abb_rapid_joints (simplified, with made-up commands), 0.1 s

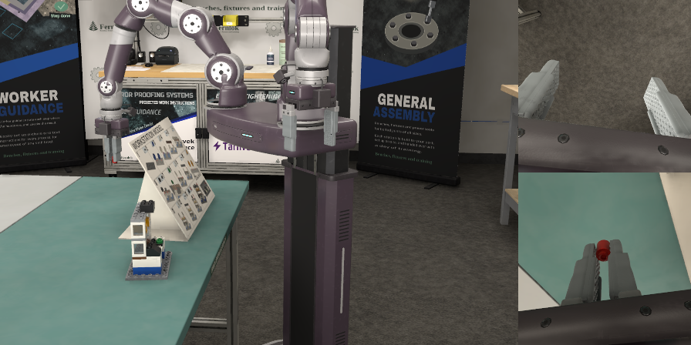R joints 41 31 25 104 -2 19 -72, 327 -427 912, 0 -2 -100, -54 84 -1, 14. L joints 55 -12 33 112 0 46 33, 219 418 1089, 0 1 -100, -100 2 0, 94. Torso joints 762. Base. Camera 1051 1455 1360, -54 -80 -25, -83 56 0
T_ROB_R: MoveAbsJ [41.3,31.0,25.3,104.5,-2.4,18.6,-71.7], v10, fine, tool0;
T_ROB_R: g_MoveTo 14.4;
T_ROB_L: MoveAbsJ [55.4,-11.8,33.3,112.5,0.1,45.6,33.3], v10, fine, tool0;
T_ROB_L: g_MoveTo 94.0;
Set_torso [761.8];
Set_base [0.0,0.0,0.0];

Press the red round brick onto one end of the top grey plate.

T_ROB_R: MoveAbsJ [31.1,30.6,23.5,102.9,-0.4,22.6,-62.9], v500, fine, tool0;
T_ROB_R: g_MoveTo 0.5;
T_ROB_L: MoveAbsJ [55.5,-11.8,33.3,112.4,0.2,45.7,33.2], v10, fine, tool0;
